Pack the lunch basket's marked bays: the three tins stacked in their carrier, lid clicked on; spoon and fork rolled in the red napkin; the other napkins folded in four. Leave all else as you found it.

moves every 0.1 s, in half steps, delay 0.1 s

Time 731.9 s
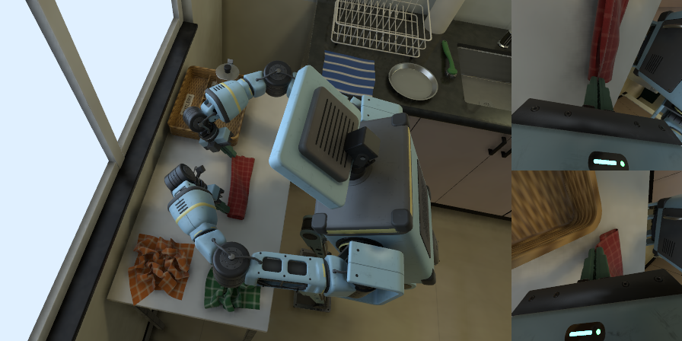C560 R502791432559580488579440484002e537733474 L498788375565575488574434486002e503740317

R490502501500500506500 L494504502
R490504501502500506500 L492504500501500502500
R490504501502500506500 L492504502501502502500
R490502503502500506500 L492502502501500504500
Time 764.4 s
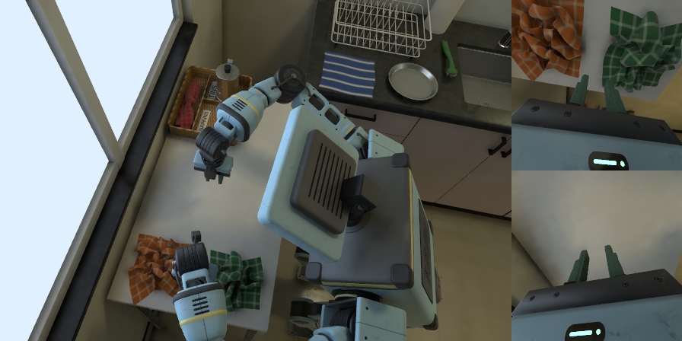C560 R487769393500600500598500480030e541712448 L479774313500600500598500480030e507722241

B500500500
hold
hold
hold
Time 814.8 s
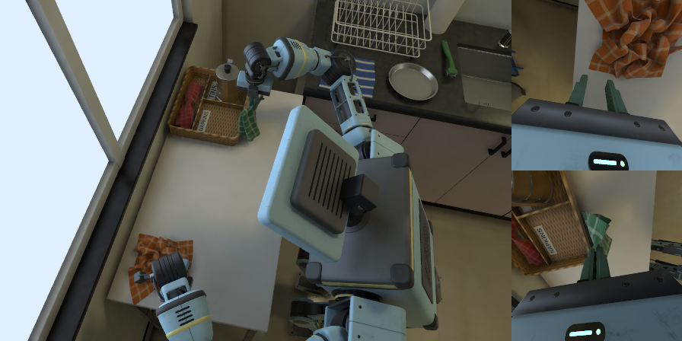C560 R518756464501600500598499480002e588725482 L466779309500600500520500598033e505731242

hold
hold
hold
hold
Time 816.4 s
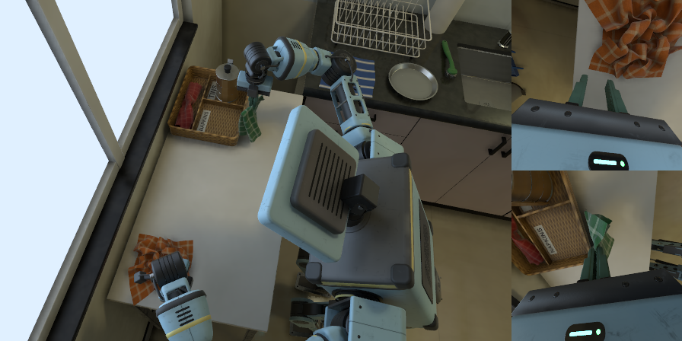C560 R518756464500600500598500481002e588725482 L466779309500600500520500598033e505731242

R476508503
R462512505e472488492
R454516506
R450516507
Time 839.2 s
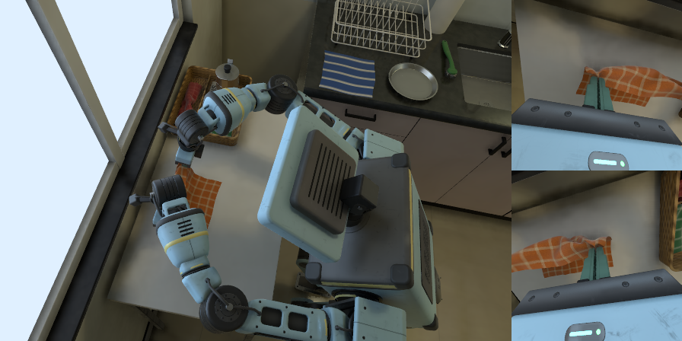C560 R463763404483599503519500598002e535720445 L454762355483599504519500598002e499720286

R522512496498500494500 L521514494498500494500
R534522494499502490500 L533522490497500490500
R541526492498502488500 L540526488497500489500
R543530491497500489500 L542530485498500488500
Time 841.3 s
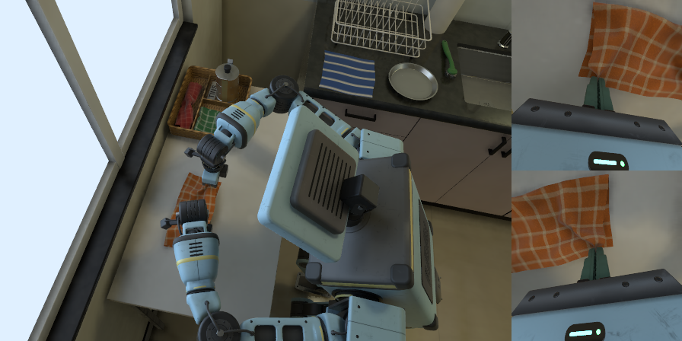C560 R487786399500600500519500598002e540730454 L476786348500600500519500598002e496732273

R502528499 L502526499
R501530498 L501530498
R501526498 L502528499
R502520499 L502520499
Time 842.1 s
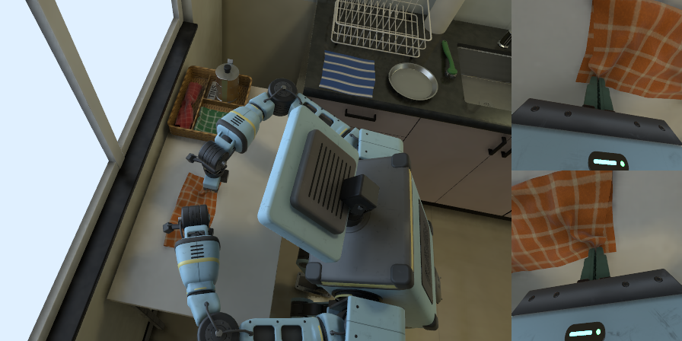C560 R487794398500600500519500598002e539734455 L477793348500600500519500598002e496735273

hold
R501500502500500500510 L499500498500500500510
R500500506500500500509 L498500494500500500509
R500500508500500500517 L498500492500500500514
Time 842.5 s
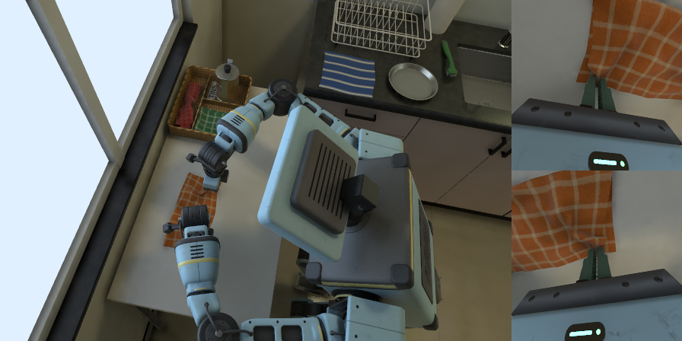C560 R487793399500600500519500598011e540734455 L477793347500600500519500598011e496735272

R501500510 L499500490
R503500510500500500517 L499500490500500500513
R503500511 L498500488
R503500511 L497500490
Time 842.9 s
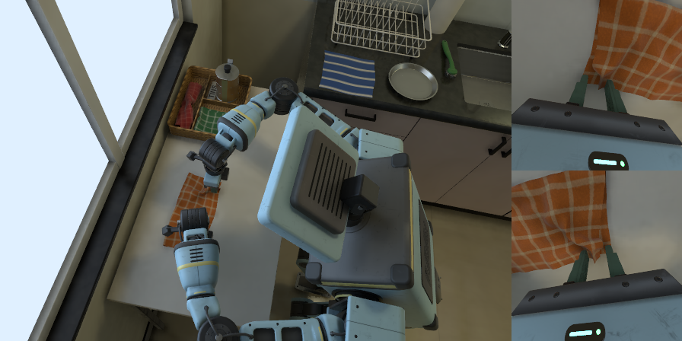C560 R488793401500600500519500598031e541734456 L477793345500600500519500598032e496735270

L498500494
L499496498
R500494500 L501482498
R500484500500500500504 L500464494500500500503
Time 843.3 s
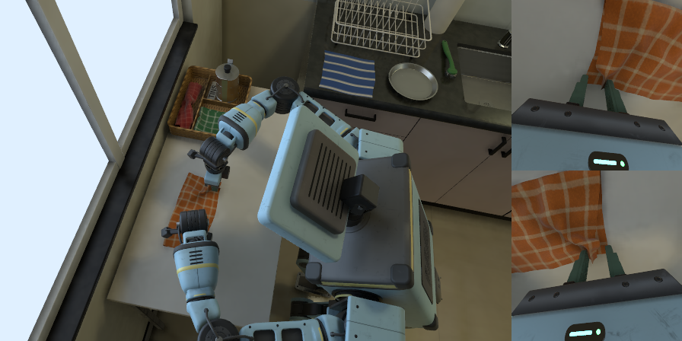C560 R488793402500600500519500598031e542734457 L477792344500600500519500598032e497735269

R500476500 L504446484
R501470502500500500505e502480499 L508438470
R501468502 L515448452
R500468500 L518462436e514478435
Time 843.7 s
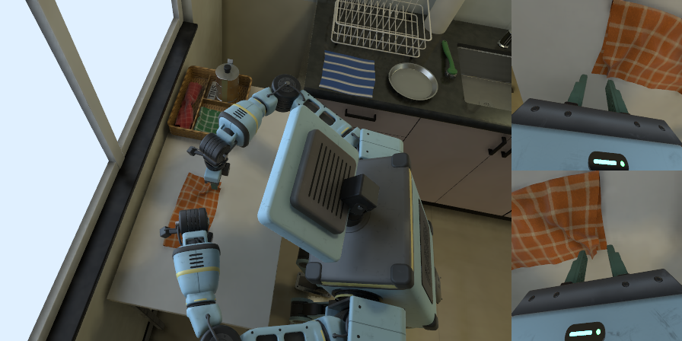C560 R488787402500600499519500598037e542730457 L478780338500600500519500598035e498729263

R500468500 L522472429e521482429
R500468500500500500503 L521474429
R501476502 L517478445
R500484500 L511486461
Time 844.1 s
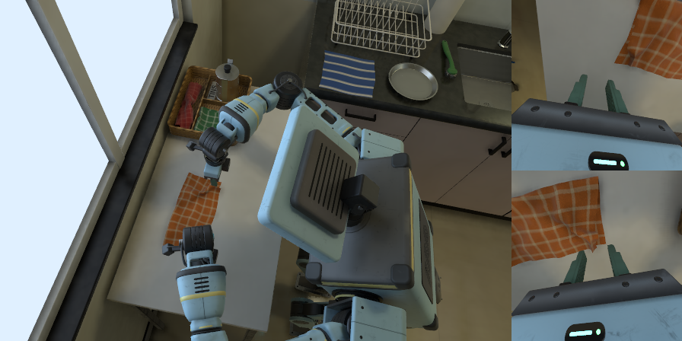C560 R488781402500600499519501598040e542728457 L483775324500600501519499598035e502727249

L505494482
R500498500
L500500500
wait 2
R492502488
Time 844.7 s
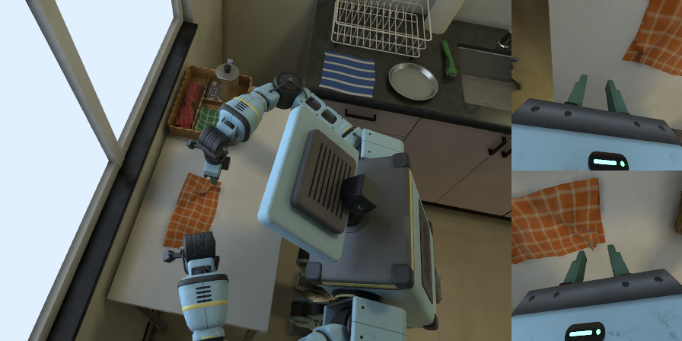C560 R488780403500600499519500598040e542727457 L483774321500600500519500598035e503727247

R481502472500500500503
R472504456
R467506445
R464506442
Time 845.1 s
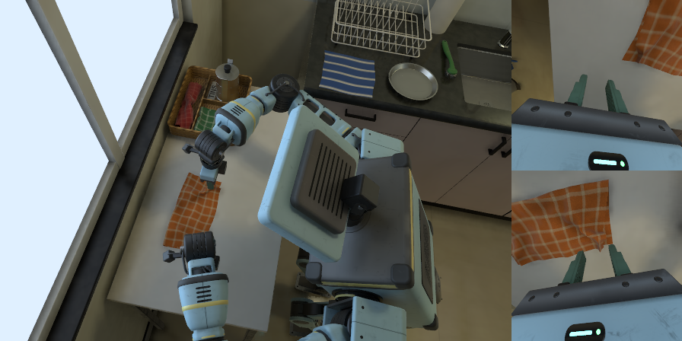C560 R484780396500600500519500598043e536728449 L483774321500600500519500598035e503727247

R464508442501500502503
R464514444
R464524448e468508443
R468538457500500500500e475514451
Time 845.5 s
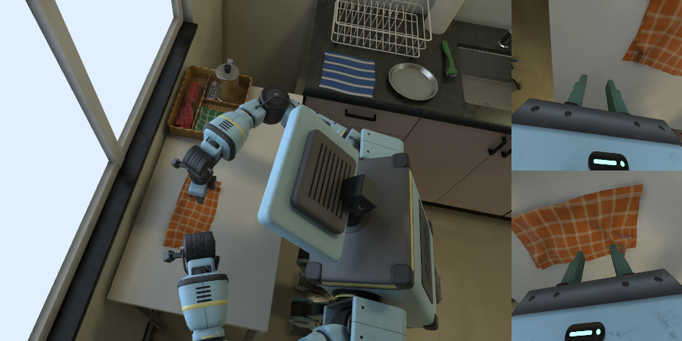C560 R476783383500600500519500598046e529729437 L483774321500600500519500598035e503727247

R475548466e480522460
R485544479
R494534493
R498524501
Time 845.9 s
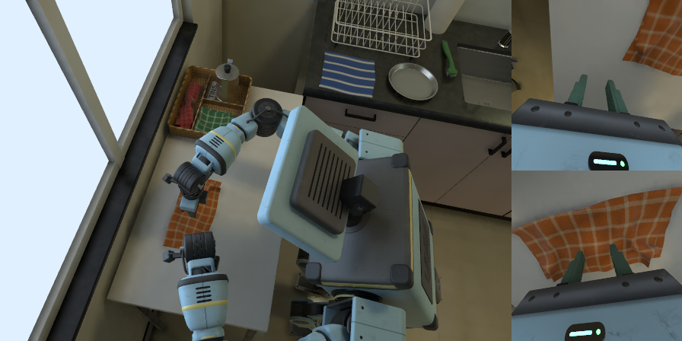C560 R471792377500600500519500598046e526733431 L483774321500600500519500598035e503727247

R501518502
R500516500
R500516500
hold
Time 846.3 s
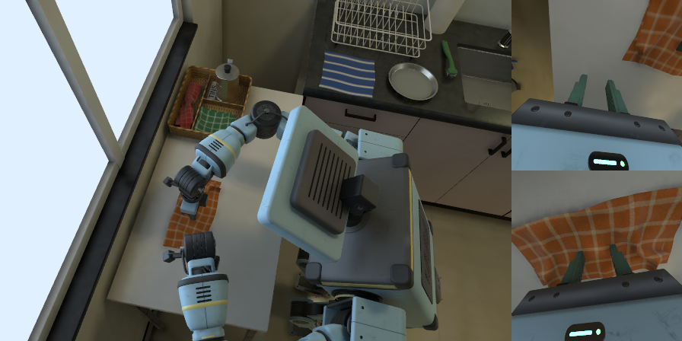C560 R471796377500600500520500598046e526735431 L483774321500600500519500598035e503727247

hold
hold
R500504500500500500494
hold
hold
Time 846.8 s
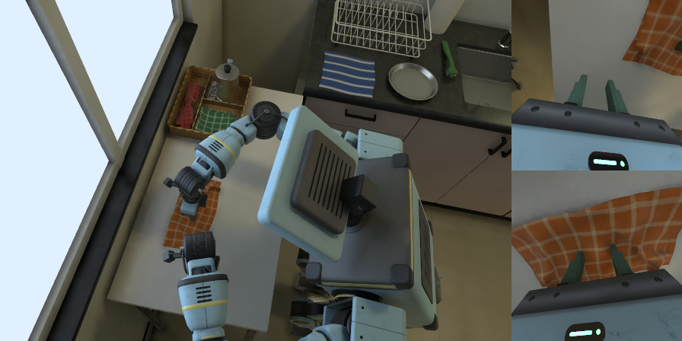C560 R471797377500600500519500598040e526735431 L483774321500600500519500598035e503727247

hold
R501504502500500500494
hold
hold
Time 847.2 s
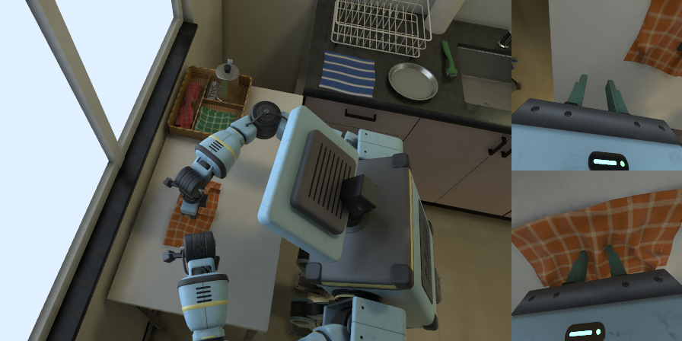C560 R471797377500600500519501598034e526735431 L483774321500600500519500598035e503727247

hold
R500504500502500499494
hold
hold
hold
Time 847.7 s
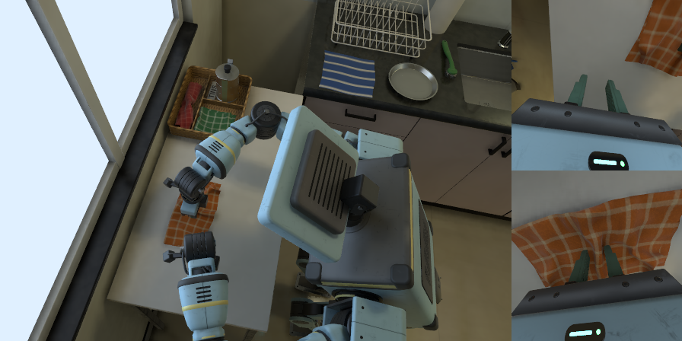C560 R471797377500600500519500598028e526735431 L483774321500600500519500598035e503727247

R501506502500500500494
hold
hold
hold
R501504502499500498494
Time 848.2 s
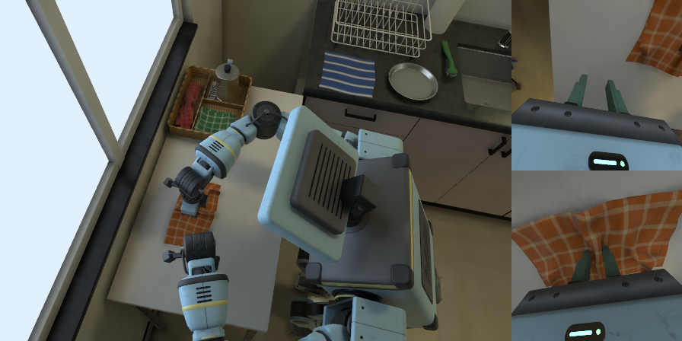C560 R471797377500600500519500598022e526735431 L483774321500600500519500598035e503727247

hold
hold
hold
R500504500500500500494
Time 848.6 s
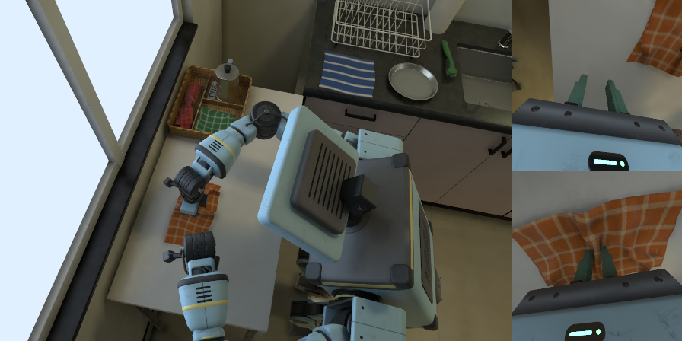C560 R471797377500600499519500598017e526736431 L483774321500600500519500598035e503727247

hold
hold
hold
R500504500502500499497
R500504500502500499497
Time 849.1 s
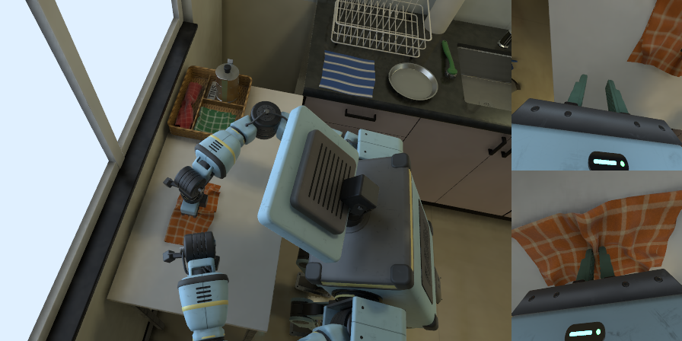C560 R471797377500600500519500598009e526736431 L483774321500600500519500598035e503727247

hold
hold
R501504502500500500495
R501504502500500500495
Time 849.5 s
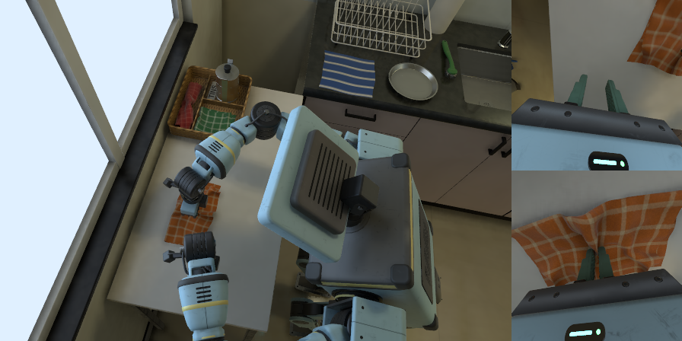C560 R471797377500600500519500598004e526735431 L483774321500600500519500598035e503727247

hold
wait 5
R500492500
R500476500
R500454500
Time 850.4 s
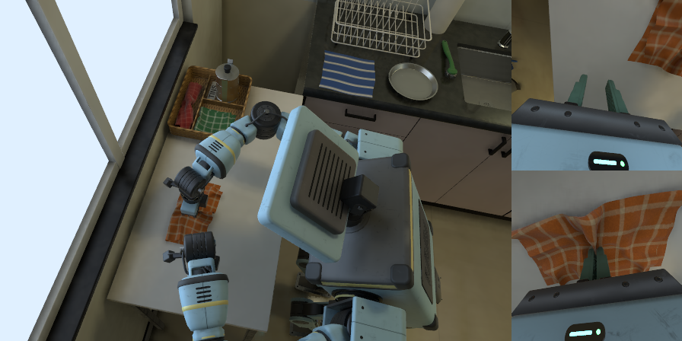C560 R471795377500600500519500598002e526734431 L483774321500600500519500598035e503727247

R501442502
R501440502
R500440500
R500440500
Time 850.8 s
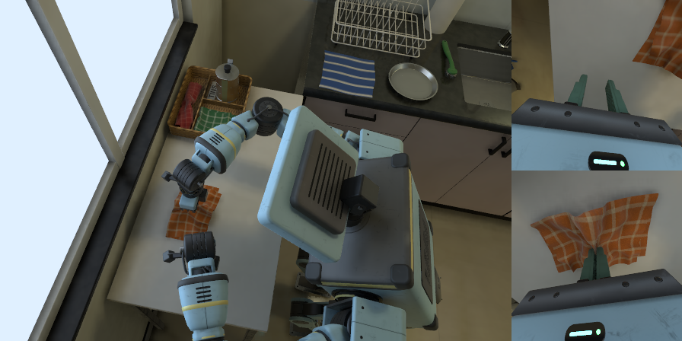C560 R471783378500600500519500598002e526728431 L483774321500600500519500598035e503727247

R500440500
R502438501500502500500
R506440505500504500500
R511442507500506500500e509466503
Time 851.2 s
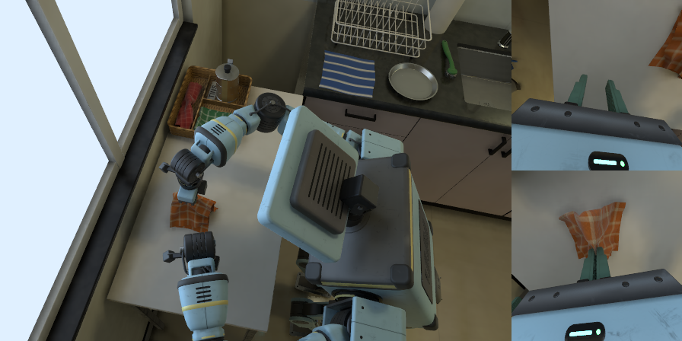C560 R472770378500600500520500598002e527722430 L483774321500600500519500598035e503727247

R514444512500510500500e514466511
R520450519500516500500e516470518
R526460525500522500500
R532474530500526500500
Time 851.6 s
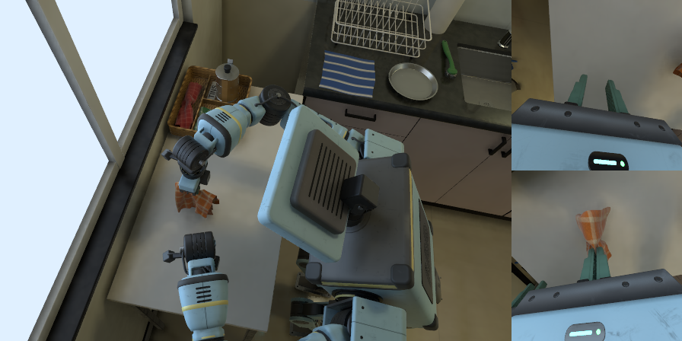C560 R475759381500600500530500596002e531716434 L483774321500600500519500598035e503727247

R533484534500528500500
R527490527500524500500
R518492518499518498500
R511496507
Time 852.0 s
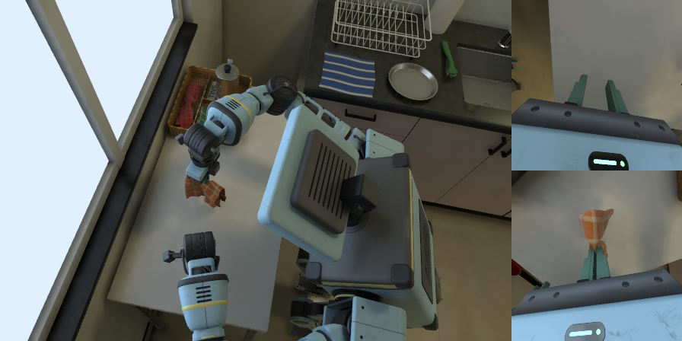C560 R482755387499600500547500588002e535714441 L483774321500600500519500598035e503727247

hold
hold
hold
hold
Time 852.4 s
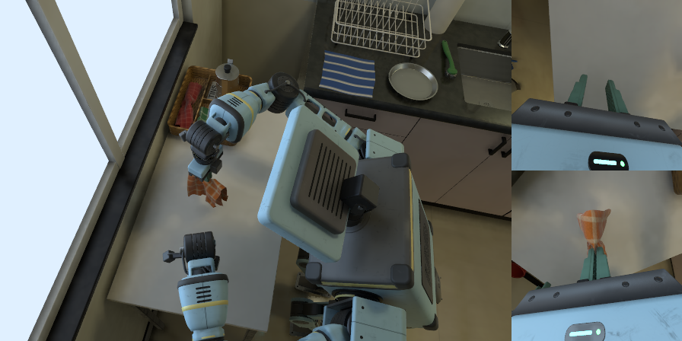C560 R482755388500600500549500587002e535714442 L483774321500600500519500598035e503727247

hold
hold
hold
hold
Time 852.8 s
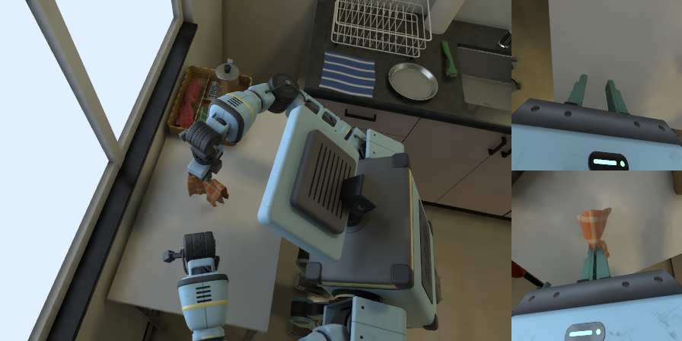C560 R482755388500600500549500587002e535714442 L483774321500600500519500598035e503727247

hold
hold
hold
hold
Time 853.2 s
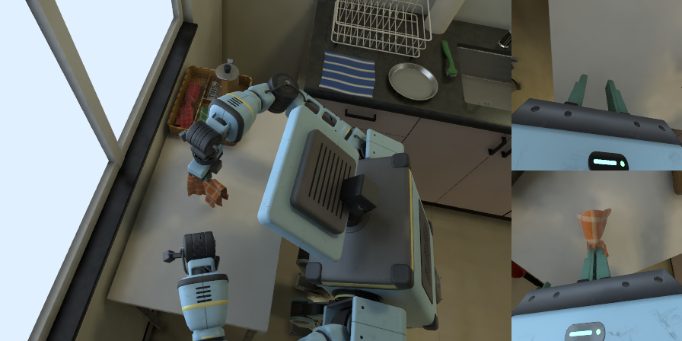C560 R482755388500600500549500587002e535714441 L483774321500600500519500598035e503727247

hold
R510500514500508500500
R523500527500516500500
R535500542501524502500
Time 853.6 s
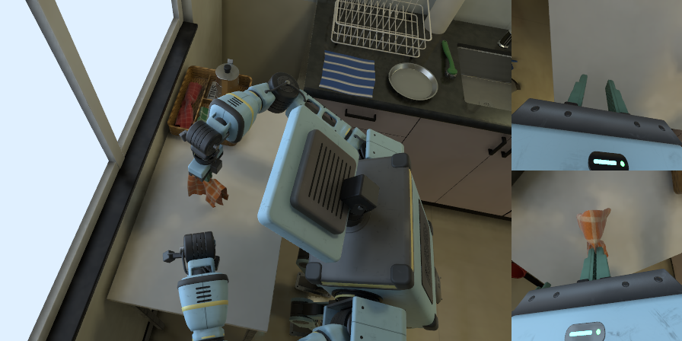C560 R484755389500600500552500585002e537714445 L483774321500600500519500598035e503727247

R544498549500530500500
R550498554500534500500
R550498554500534500500e550496554
R550500554500532500500e551498552
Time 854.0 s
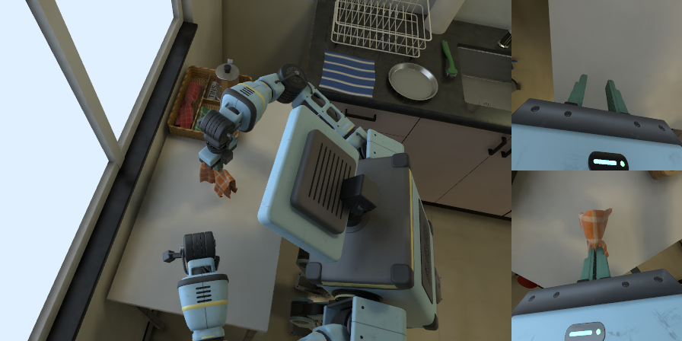C560 R493755400500600500570500572002e546714456 L483774321500600500519500598035e503727247

R550500554499532498500e552500549
R546498555499532498500
R544498556500534500500
R543500558500534500500
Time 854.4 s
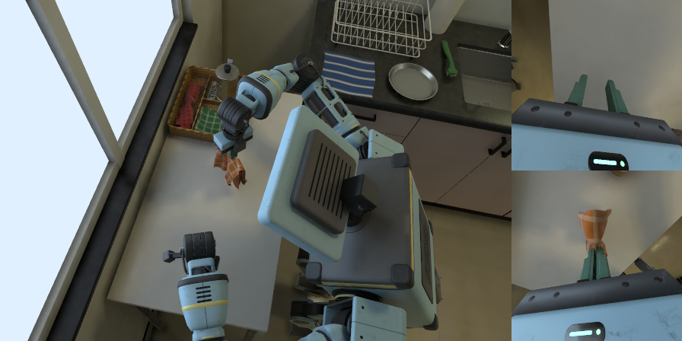C560 R504755412500600500585500553002e558715467 L483774321500600500519500598035e503727247

R539500561500532500500
R536500564501532498500
R530500566501532498500
R527500569500532500500e554512528
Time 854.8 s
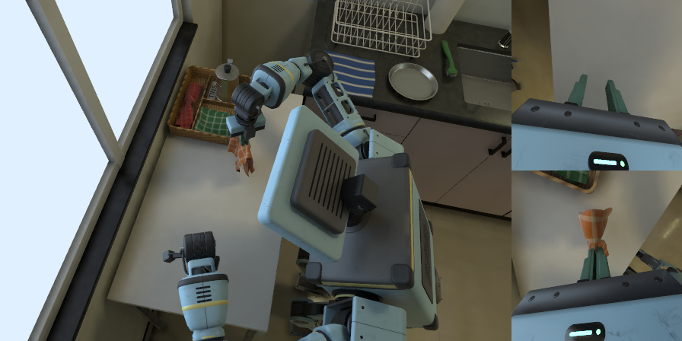C560 R512755425500600500595500530002e570718475 L483774321500600500519500598035e503727247

R523500570500532500500e556514527
R523500570500534500500e553516524
R523502570500534500500e548516519
R524502572500532500500e551514518
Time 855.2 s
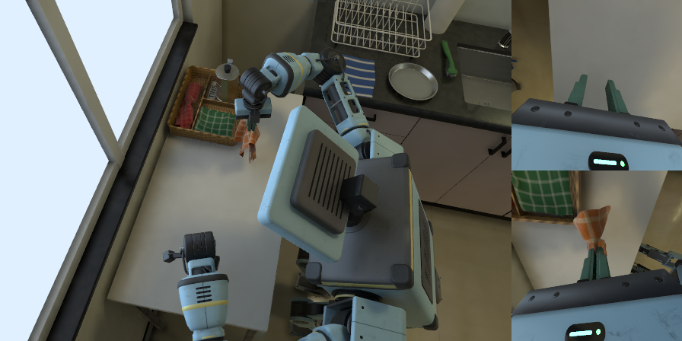C560 R517755440500600500600500506002e581722480 L483774321500600500519500598035e503727247

R520502573500532500500e542520515
R510502574502528499500e530516510
R497506574502522499500
R486506557
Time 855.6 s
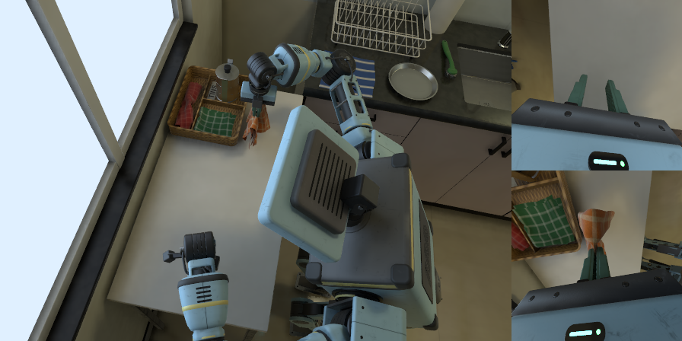C560 R520755456500600500599500484002e589725482 L483774321500600500519500598035e503727247

R482506537
R486502517500500500500
R495500506
hold
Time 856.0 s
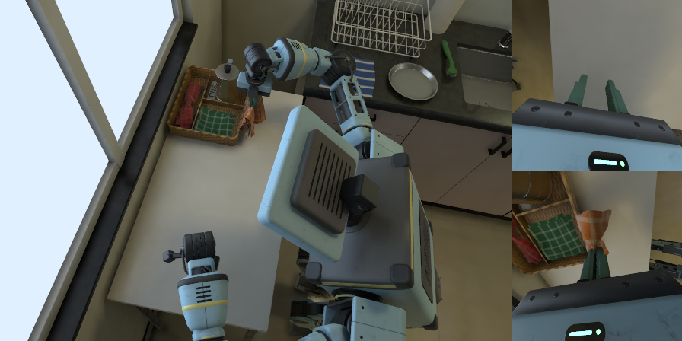C560 R517756463500600500598500481002e588725482 L483774321500600500519500598035e503727247

R500500500
hold
hold
hold
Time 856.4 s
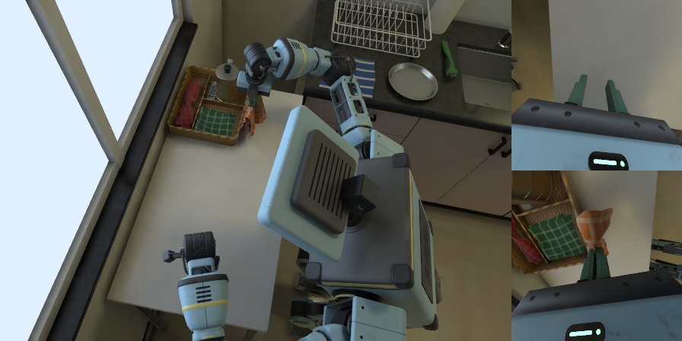C560 R517756463500600500598500481002e588725482 L483774321500600500519500598035e503727247

hold
hold
hold
hold
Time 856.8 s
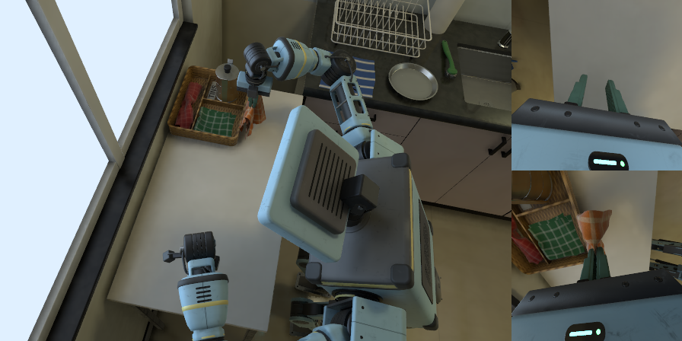C560 R517756463500600500598500481002e588725482 L483774321500600500519500598035e503727247

hold
hold
hold
hold
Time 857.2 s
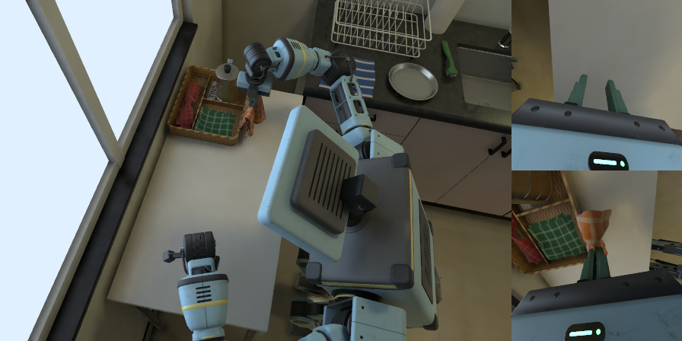C560 R517756463500600500598500481002e588725482 L483774321500600500519500598035e503727247

hold
hold
hold
hold
